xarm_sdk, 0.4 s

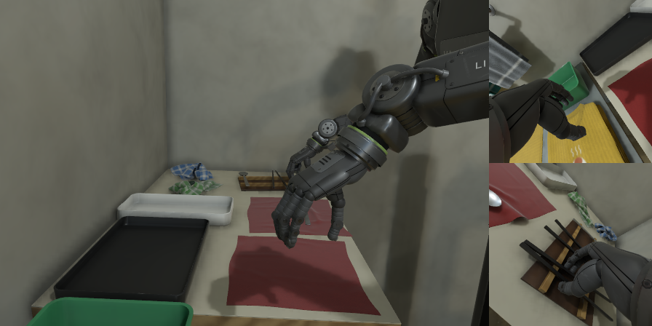R 398 -435 26, 0 0 -100, 99 14 0, 24, tips 13 20 105, 20 57 105, 5 57 105, -8 34 56, -18 33 50. L 462 345 172, 0 0 -100, -98 -17 0, 50, tips 12 -8 104, 18 -71 106, 3 -71 105, -10 -71 102, -23 -73 92. Base. Camera 529 789 373, 5 -97 -24, -100 -6 2
right.set_servo_cartesian([397.5, -435.1, 25.5, -179.8, 0.0, 98.3])
right.set_gripper_position(253)
right.move_thumb(12.9, 20.4, 104.9)
right.move_index(19.8, 56.7, 105.3)
right.move_middle(5.2, 57.1, 105.3)
right.move_ring(-8.2, 33.8, 55.7)
right.move_little(-17.5, 32.9, 49.6)
left.set_servo_cartesian([462.4, 344.9, 171.9, 179.7, 0.0, -80.0])
left.set_gripper_position(529)
left.move_thumb(12.2, -7.9, 104.4)
left.move_index(17.6, -70.7, 105.6)
left.move_middle(3.5, -70.6, 105.3)
left.move_ring(-10.4, -71.2, 102.2)
left.move_little(-22.8, -72.6, 91.5)
base.move(0.0, 0.0, 0.0)

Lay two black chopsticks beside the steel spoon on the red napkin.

right.set_servo_cartesian([397.7, -434.9, 25.8, -179.8, 0.0, 98.3])
right.set_gripper_position(178)
right.move_thumb(12.9, 23.7, 104.5)
right.move_index(19.7, 54.0, 105.3)
right.move_middle(5.2, 54.3, 105.3)
right.move_ring(-8.3, 33.8, 56.3)
right.move_little(-17.5, 32.5, 50.2)
left.set_servo_cartesian([462.4, 344.7, 172.0, 179.7, 0.0, -80.0])
left.set_gripper_position(530)
left.move_thumb(12.3, -7.6, 104.4)
left.move_index(17.6, -71.2, 105.7)
left.move_middle(3.4, -70.4, 105.3)
left.move_ring(-10.5, -71.4, 102.2)
left.move_little(-22.7, -73.3, 91.6)
base.move(0.0, -0.1, 0.0)
